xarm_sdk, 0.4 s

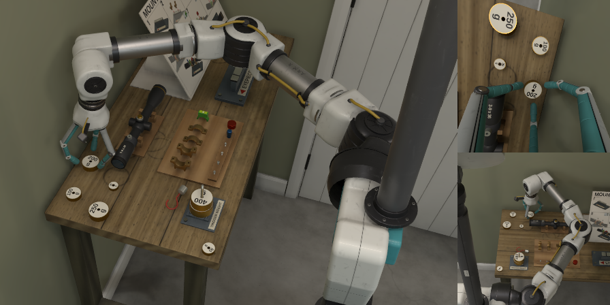R 699 -175 32, 14 0 -99, 94 -31 13, 53, tips 0 -33 200, 29 17 200, -29 16 200. Camera 179 623 1092, 13 -66 -74, -96 -28 8
arm.set_servo_cartesian([699.0, -174.7, 31.8, 172.5, -2.6, 72.4])
arm.set_gripper_position(259)
arm.move_thumb(0.0, -32.9, 199.7)
arm.move_index(28.7, 16.6, 199.6)
arm.move_middle(-28.7, 16.3, 199.5)

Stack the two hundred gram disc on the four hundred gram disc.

arm.set_servo_cartesian([699.0, -175.5, 15.8, 172.5, -2.7, 72.4])
arm.set_gripper_position(131)
arm.move_thumb(0.0, -23.9, 199.7)
arm.move_index(20.3, 12.1, 199.5)
arm.move_middle(-21.3, 12.3, 199.5)
